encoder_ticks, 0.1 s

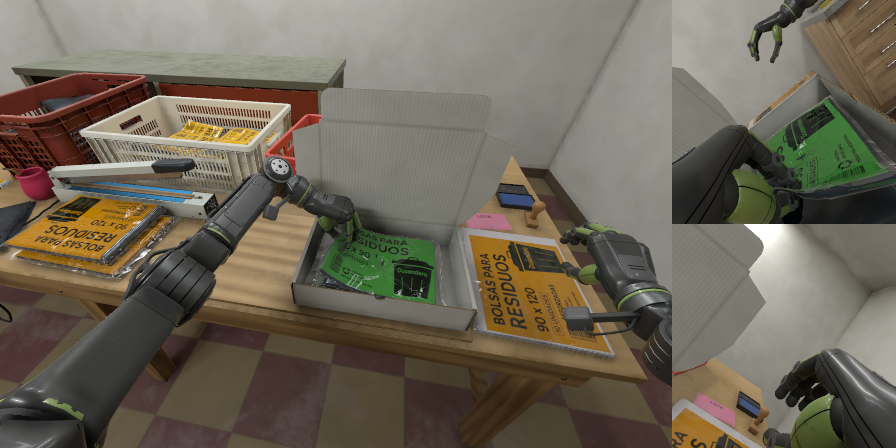R joints 47 80 -65 122 -19 -42 100, 543 -340 965, 74 0 -68, 68 0 74, 31, tips 15 24 124, 21 70 125, 4 70 125, -13 71 122, -28 73 109. L joints 64 16 -38 45 95 -84 -77, 596 73 877, 0 -32 -95, 2 95 -32, 0, tips 14 -38 125, 24 -48 125, 6 -52 126, -10 -43 56, -22 -42 51. Torso joints 367. Base. Head 10 40. Camera 107 13 1346, 75 13 -64, 17 -99 0
2582,2959,1314,3433,1832,1575,3185,31,15,24,124,21,70,125,4,70,125,-13,71,122,-28,73,109,2773,2224,1612,2560,3131,1091,1174,0,14,-38,125,24,-48,125,6,-52,126,-10,-43,56,-22,-42,51,367,0,0,2048,2161,2503

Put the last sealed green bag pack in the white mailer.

2582,2959,1314,3433,1832,1575,3185,31,15,24,124,21,70,125,4,69,125,-13,71,122,-28,73,109,2781,2223,1592,2564,3104,1093,1186,0,16,-52,120,22,-42,123,5,-45,122,-10,-44,56,-21,-42,52,367,0,0,2048,2161,2503
